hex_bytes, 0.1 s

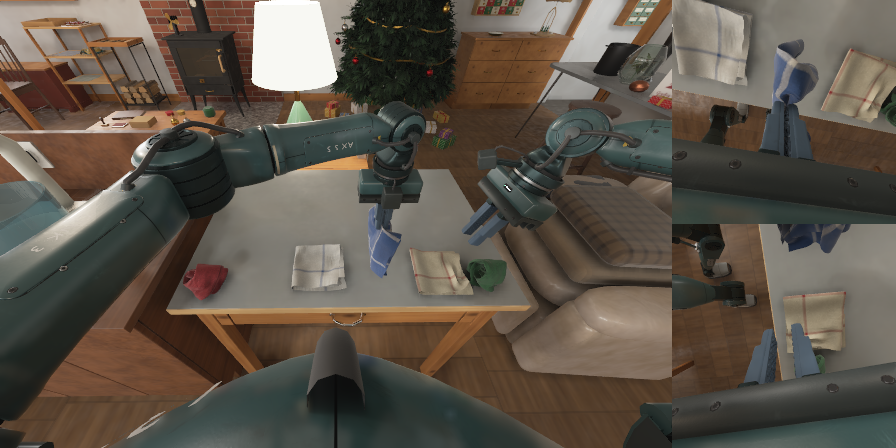R 264 349 320, -34 94 -3, -9 0 100, 18. L 98 373 376, 0 100 0, 100 0 1, 3. Base. Head 0 45. Camera 1319, 0 71 71, 100 0 0

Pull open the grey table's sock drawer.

800800800800800800D68800800800800800800F7F6A17E47FB800800
